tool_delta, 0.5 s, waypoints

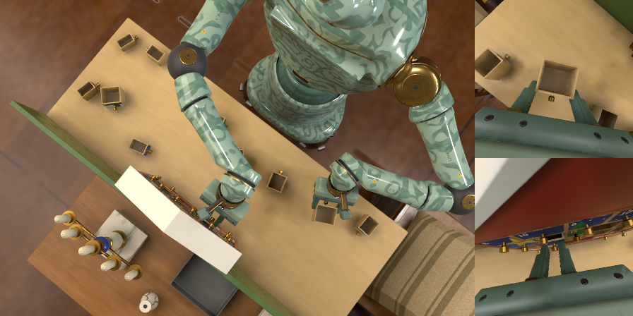R -67 1112 -47, -34 83 -44, -79 0 61, 18. L 252 1240 -19, -9 89 -44, -98 0 19, 59. Base. Camera 1335, 0 100 10, 100 0 0

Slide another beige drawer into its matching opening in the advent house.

R501501500500501500500 L523524485499500502490 B500500500
